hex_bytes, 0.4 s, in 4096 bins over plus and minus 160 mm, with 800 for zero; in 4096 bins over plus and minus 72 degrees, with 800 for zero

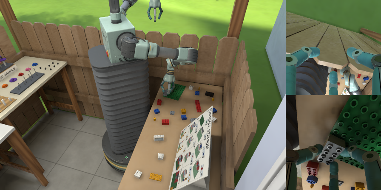R 147 983 1215, -13 95 -28, 87 -3 -50, 33, tips 0 -30 146, 18 11 144, -18 12 144. L 70 535 1599, 0 100 0, 88 0 48, 59, tips 0 38 147, 33 -19 147, -33 -19 147. Base. Camera 1014, -3 64 77, 100 5 0

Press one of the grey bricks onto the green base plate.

80C8057F5800800800BE980072F83E80487680F7EC877813800800800800800800945800800800800800800800800800800800800
